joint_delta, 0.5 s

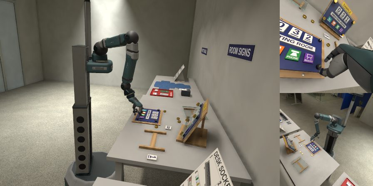R joints 46 67 125 -50 0, 350 -275 54, 0 0 -100, 70 -72 0, 16, tips 16 25 124, 15 69 125, 6 43 74. Torso joints 887. Base. Camera 170 -1566 606, 14 95 -28, 99 -13 5

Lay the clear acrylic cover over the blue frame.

R498500500499501499t500500500i500500500m500500500 B546503578
